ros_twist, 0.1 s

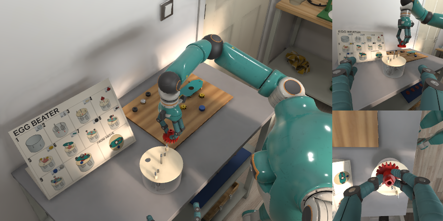R 474 -122 206, -2 3 -100, -80 60 4, 13, tips 0 -15 144, 12 15 146, -12 15 146. L 454 196 197, 36 -93 -7, -93 -37 0, 126, tips 0 75 145, 12 -74 147, -12 -74 147. Base. Camera 457 701 1170, 3 -69 -72, -100 -4 0

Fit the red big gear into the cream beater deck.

right_twist: {linear: {x: 0.079, y: 0.142, z: -0.019}, angular: {x: -0.03, y: 0.02, z: -0.21}}
right_gripper: {position: 0.000}
right_thumb: {thumb_x: 0.000, thumb_y: 0.000, thumb_z: 0.000}
right_index: {index_x: 0.000, index_y: 0.000, index_z: 0.000}
right_middle: {middle_x: 0.000, middle_y: 0.000, middle_z: 0.000}
left_twist: {linear: {x: 0.000, y: 0.000, z: 0.000}, angular: {x: 0.00, y: 0.00, z: 0.00}}
left_gripper: {position: 0.126}
left_thumb: {thumb_x: 0.000, thumb_y: 0.000, thumb_z: 0.000}
left_index: {index_x: 0.000, index_y: 0.000, index_z: 0.000}
left_middle: {middle_x: 0.000, middle_y: 0.000, middle_z: 0.000}
cmd_vel: {linear: {x: 0.000, y: 0.000}, angular: {z: 0.00}}
